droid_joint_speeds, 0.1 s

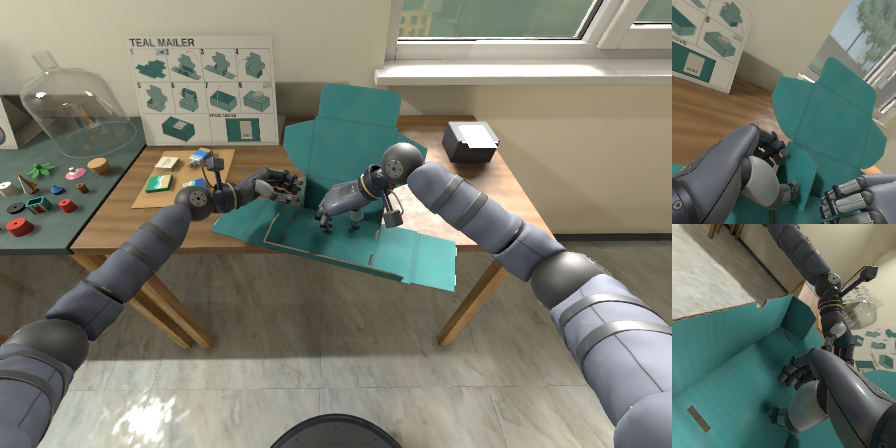R joints 57 24 -58 87 76 -69 -41, 554 -9 799, 15 1 -99, 3 100 1, 36, tips 15 21 125, 21 72 126, 4 72 125, -13 73 122, -27 75 109. L joints 38 36 -40 82 96 -34 26, 639 99 837, -1 -93 -37, -100 1 0, 33, tips 15 -23 124, 21 -74 126, 4 -68 125, -13 -70 121, -28 -70 109. Torso joints 591. Base. Head 0 49. Camera 127 1 1300, 66 0 -75, 0 -100 0

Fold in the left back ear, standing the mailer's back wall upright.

[0.01, -0.02, -0.01, -0.02, -0.01, 0.00, 0.01, 0.57, 0.000, 0.000, 0.000, 0.000, 0.000, 0.000, 0.000, 0.000, 0.000, 0.000, 0.000, 0.000, 0.000, 0.000, 0.000, -0.02, 0.01, -0.03, 0.08, -0.08, 0.05, 0.10, 0.85, 0.000, -0.035, 0.000, -0.001, 0.040, 0.002, 0.000, 0.000, 0.000, 0.000, 0.038, 0.000, 0.000, 0.000, 0.000, 0.000, 0.000, 0.000, 0.00, 0.00, 0.00]
